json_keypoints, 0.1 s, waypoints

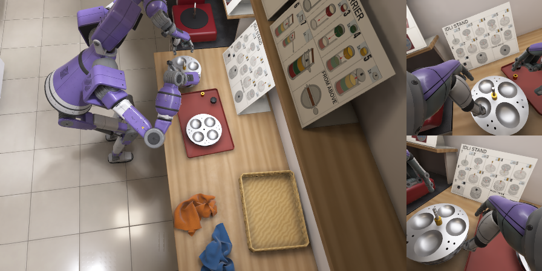R 495 -117 123, 0 41 -91, 100 1 1, 51, tips 15 2 124, 15 92 126, 7 44 74, -10 40 66. L 493 36 166, 0 -27 -96, -100 -2 0, 52, tips 15 -1 124, 15 -92 125, 6 -44 74, -10 -40 66. Base. Camera 245 -1101 1551, 16 41 -90, 97 -22 7
{"right": {"points": [495.1, -166.1, 231.9, 459.5, -117.3, 122.3, 530.7, -116.2, 122.7], "thumb": [15.0, 1.8, 124.2], "index": [14.8, 92.3, 125.6], "middle": [6.5, 43.6, 73.9], "ring": [-10.0, 39.8, 65.9]}, "left": {"points": [492.3, 69.0, 281.3, 457.0, 35.3, 166.0, 528.6, 36.8, 165.9], "thumb": [15.0, -1.4, 124.4], "index": [15.1, -92.4, 125.5], "middle": [6.2, -43.6, 74.5], "ring": [-10.0, -40.3, 66.3]}, "base": [0.0, 0.0, 0.000]}

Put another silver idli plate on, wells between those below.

{"right": {"points": [492.6, -214.4, 223.1, 458.4, -167.2, 112.3, 529.3, -168.3, 112.7], "thumb": [15.0, 1.5, 124.2], "index": [14.8, 92.7, 125.5], "middle": [6.5, 43.7, 73.7], "ring": [-10.0, 39.8, 66.0]}, "left": {"points": [500.9, 25.3, 261.3, 467.9, -9.4, 145.7, 539.1, -5.3, 146.1], "thumb": [15.4, -1.6, 124.2], "index": [15.5, -91.7, 125.4], "middle": [6.2, -43.6, 74.6], "ring": [-10.0, -40.3, 66.4]}}
